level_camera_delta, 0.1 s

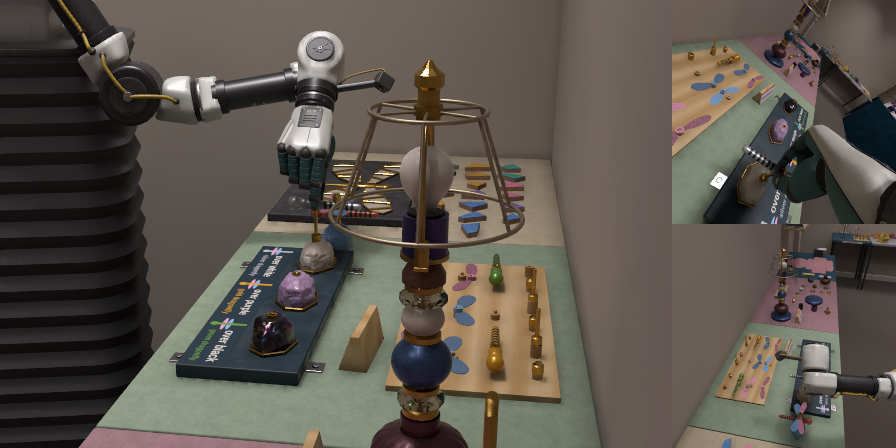R -31 404 1387, -3 100 -2, -16 -2 -99, 1, tips 16 35 124, 16 58 125, 7 45 63, -10 43 56, -22 42 51. Base. Camera 526, 0 30 95, 100 0 0

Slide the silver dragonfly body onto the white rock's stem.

R500505500500500500499t502515495i502485494m500500500r500500500l500500500 B500500500
